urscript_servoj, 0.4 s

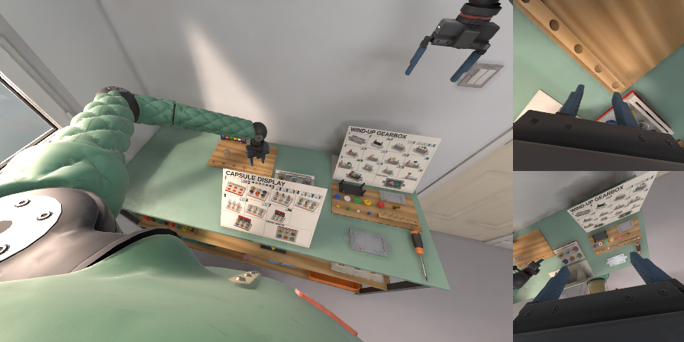R joints 105 44 -93 91 -80 97 -133, 851 -253 594, 0 0 -100, 0 -100 0, 110. L joints 74 50 -103 104 72 -68 98, 711 258 110, 0 0 -100, 63 -77 0, 51. Torso joints 866. Base. Head 22 52. Camera 136 28 837, 56 23 -79, 37 -93 0
servoj([1.8296, 0.7661, -1.6199, 1.5815, -1.3898, 1.6933, -2.3189]) # right
rq_move(0) # right
servoj([1.2831, 0.8671, -1.7962, 1.8086, 1.2562, -1.1887, 1.7115]) # left
rq_move(136) # left
set_torso([0.866])
set_base([0.000, 0.000, 0.0000])
set_head([0.3840, 0.9062])

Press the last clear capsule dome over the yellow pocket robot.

servoj([1.8298, 0.7656, -1.6200, 1.5807, -1.3896, 1.6938, -2.3193]) # right
servoj([1.2792, 0.9603, -1.7924, 1.7115, 1.3101, -1.1413, 1.5159]) # left
set_base([0.000, 0.000, 0.0001])
